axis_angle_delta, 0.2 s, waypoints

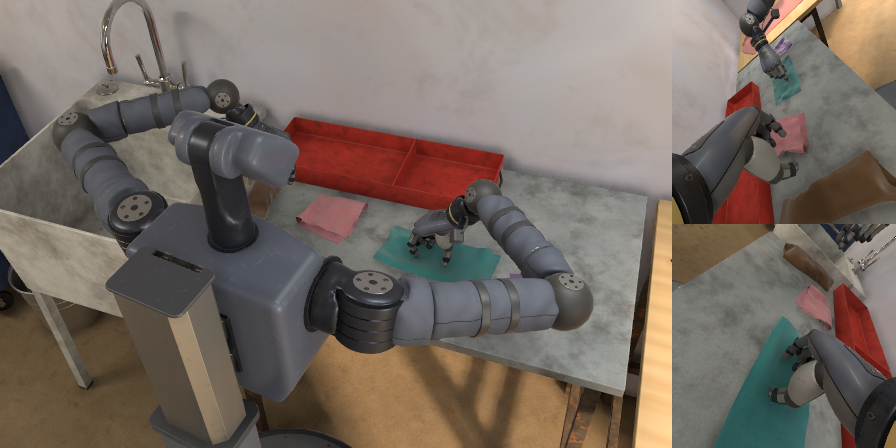R 475 -164 21, -1 -2 -100, -3 100 -2, 32, tips 15 14 125, 15 79 126, 6 44 75, -10 40 66, -22 39 60. L 440 197 152, 0 0 -100, -23 97 0, 27, tips 15 -18 124, 15 -76 125, 7 -44 74, -10 -40 66, -21 -39 60. Base. Camera -539 -555 1141, 62 38 -68, 48 -88 -6

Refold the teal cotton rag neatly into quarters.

right position: -0.1 0.0 -0.2; rotation: 0.76 -0.65 0.04 0.1; thumb: 0.0 0.1 0.0; index: 0.0 0.0 0.0; ring: 0.0 0.0 -0.1; little: 0.0 0.0 0.0
left position: 0.0 0.0 0.0; gripper: 2.7; thumb: 0.0 0.0 0.0; index: 0.0 0.0 0.0; middle: 0.0 0.0 -0.1; ring: 0.0 0.0 0.0; little: 0.0 0.0 0.0
base: 0.0 0.0 0.0
